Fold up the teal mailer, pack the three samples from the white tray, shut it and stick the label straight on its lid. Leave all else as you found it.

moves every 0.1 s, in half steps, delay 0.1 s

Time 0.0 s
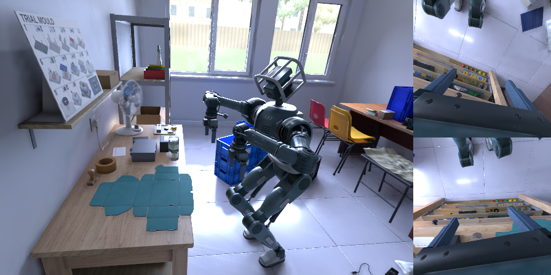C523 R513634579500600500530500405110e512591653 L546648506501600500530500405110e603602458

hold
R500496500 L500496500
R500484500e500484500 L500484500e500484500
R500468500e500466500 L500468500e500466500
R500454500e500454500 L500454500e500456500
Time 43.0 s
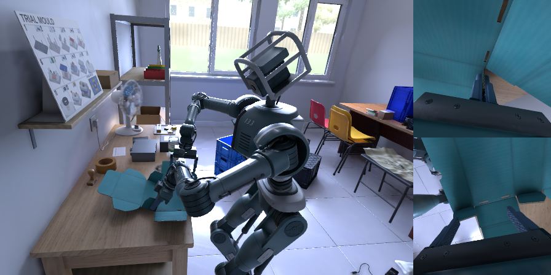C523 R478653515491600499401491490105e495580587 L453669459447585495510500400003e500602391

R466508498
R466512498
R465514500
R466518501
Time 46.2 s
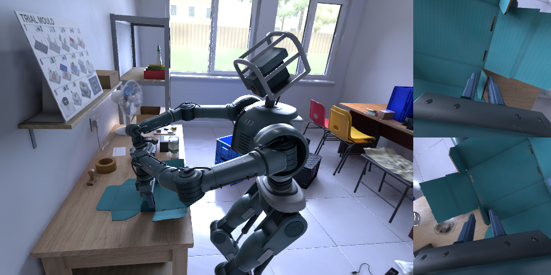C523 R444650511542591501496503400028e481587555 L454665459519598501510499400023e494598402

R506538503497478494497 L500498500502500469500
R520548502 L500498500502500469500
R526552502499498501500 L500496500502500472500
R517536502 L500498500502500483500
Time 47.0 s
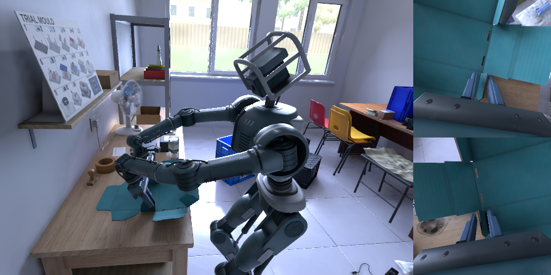C523 R447662511545589504510500400024e481594551 L454664459546589504510500400023e492600418

R473516494500502500500 L467516497
R477514495500502500495 L474514498
L490504499501500501495
R500500500500500500495 L499500499
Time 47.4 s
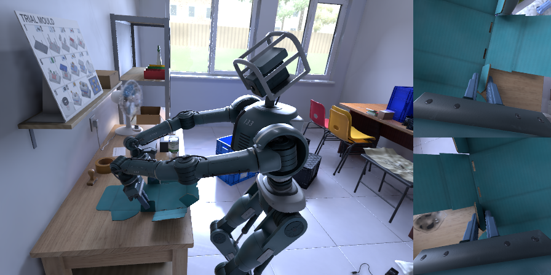C523 R443664511545589504509500400016e481596545 L449667458546589504510499400014e491600427

L500500500499500501496
R500500500500500500497
L500500500500500500497
R499500501500500500497
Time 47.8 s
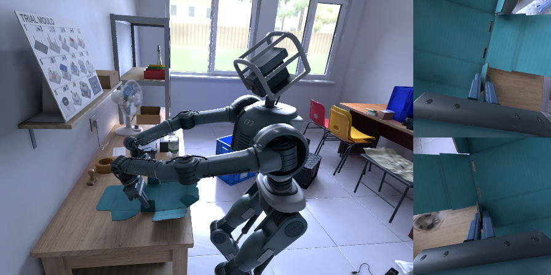C523 R443664510545589504509500400006e481596545 L449667458545589504510499400004e491600426

hold
hold
L500500500500500500497
hold
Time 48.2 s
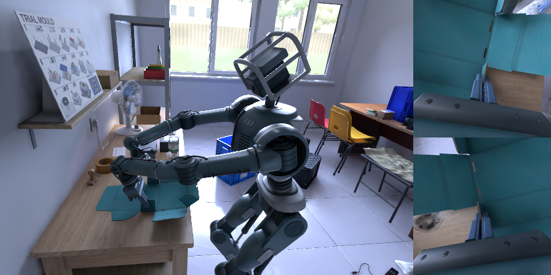C523 R443664510545589504509499400003e481596545 L449667458545589504510500400003e491600426

R500500500501500501505
L501500499500500500505
L501500499
L501500499499500499500
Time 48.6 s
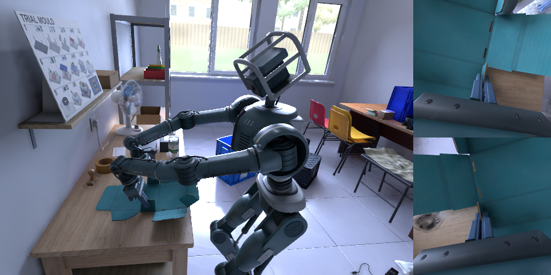C523 R443664510545589504509500400003e481596545 L449667458545589505510500400003e491600426

L500500500
hold
hold
R494498494500500514500 L497496492499500513500
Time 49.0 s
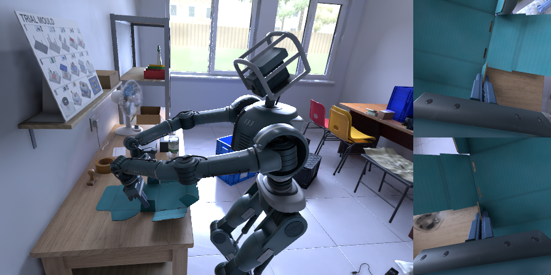C523 R443664510545589504509500400003e481596545 L449667458545589504509500400003e491600426

R490494488498500528500 L493494485496502527500e502486411
R490494485497502535500 L492492479498502534500
R493494485497502535500 L494494480497500533500
R491494483498500537500e505476541 L494494480495500534500
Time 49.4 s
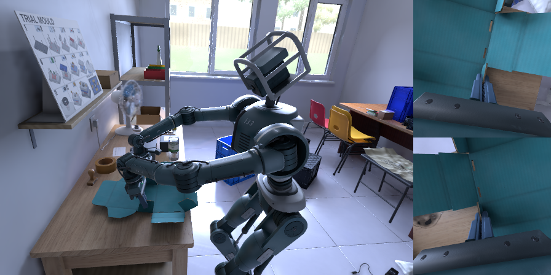C523 R442663508527596502509500400003e481593553 L448665455527596503509500400003e492598412

R490494482498500537500e507472537 L491494480495500534500
R490494482495500537500 L491496480495500537500
R493496485495500537500 L494498480495500537500
R497496489497502535500 L498500484495500537500
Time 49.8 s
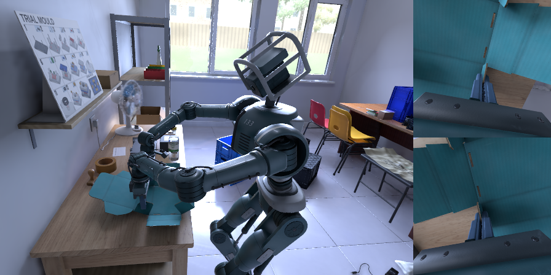C523 R440662504501600500510500400003e482588561 L446664452501600500509500400003e495596399

R506498494497502535500 L505502491497502535500
R510500498497500535500 L508504494495500537500
R511504500497500535500 L511508497494500536500
R513506501497500535500 L514510497494500536500
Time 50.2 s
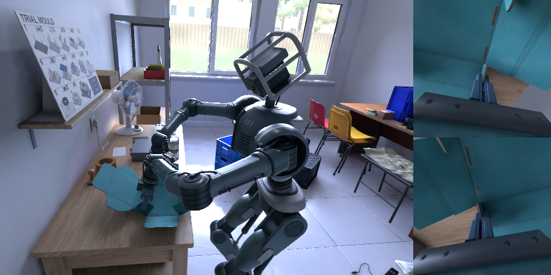C523 R441661503474597498509500400003e485586568 L447663451474597498509500400003e499595389

R516508501497500533500 L516514498495500534500e512506481
R517510502497500530500 L516516498497500530500
R516512501498500526500 L516520498496500524500
R511512500499500513500 L513520498498500514500
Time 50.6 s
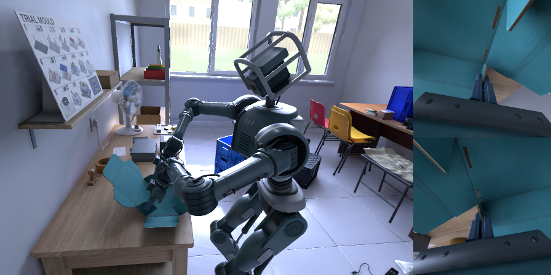C523 R443661503450587495509500400003e487587573 L450662451450587496509500400003e502595385

hold
R503512500500500497500
hold
hold
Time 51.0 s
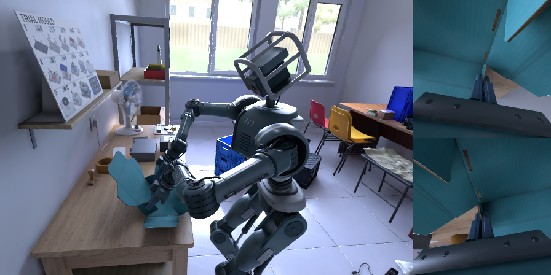C523 R444661503445584495509500400003e488588574 L450663451445584496509500400003e503597384

R511514500500500494506 L513520498498498496506
R520518499 L523524499
R524520501 L527526498
R520520499 L523526499
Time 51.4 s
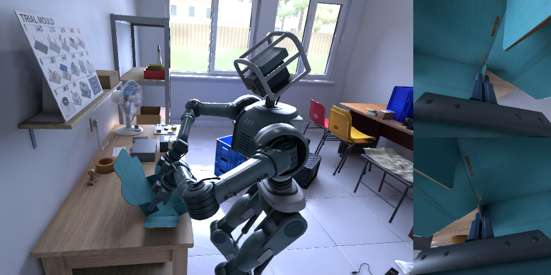C523 R446662503446584495509501400003e488589574 L453664451445583495509500400003e503598384

R518520501 L520526499
R516522501 L517526500
R516522501 L517526500
R514522502 L516526498
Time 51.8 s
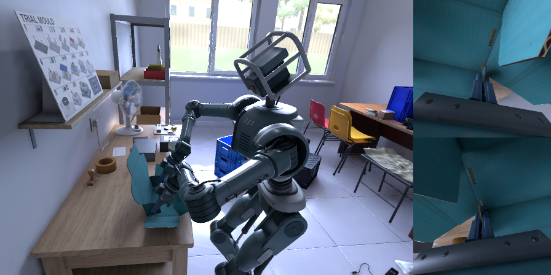C523 R449664504446584495509501400003e488590575 L456666451445583495509500400003e504600383

R510518501 L511522500
hold
hold
L503512497
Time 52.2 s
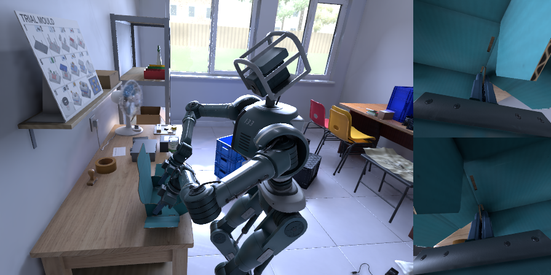C523 R451666504446584495509500400003e489591575 L457668451446584495509500400003e504601383

R500508500500500497515
hold
hold
hold
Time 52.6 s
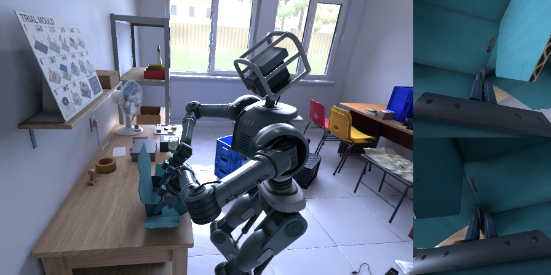C523 R451667504447584495509500400016e489592575 L458668451446584495509500400003e504601383

R503496500 L501510499498500496500
R520468502
R537438505500502500504
R537438505497512497500
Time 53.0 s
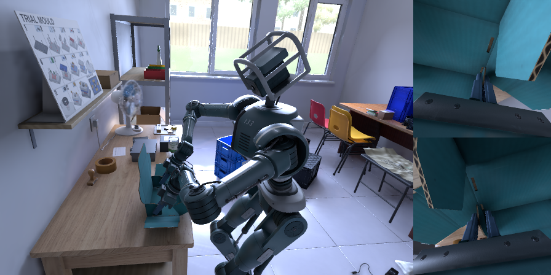C523 R454662504447585495509500400021e489590576 L458668451446584495509500400003e504601383

R527456504493524493511
R516468504487542488500
R513470504483558483512
R511476503481562482500e493494487
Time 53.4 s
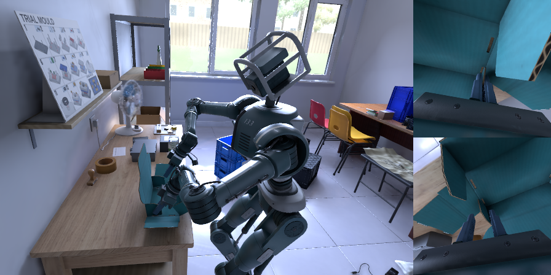C523 R459654505450587499492494401033e490587578 L458668451446584495509500400003e504601383

R513482501481560485512e494496492
R511488500483556486500e497508494
R513492501483554486514e500510500
R516496504483552486500
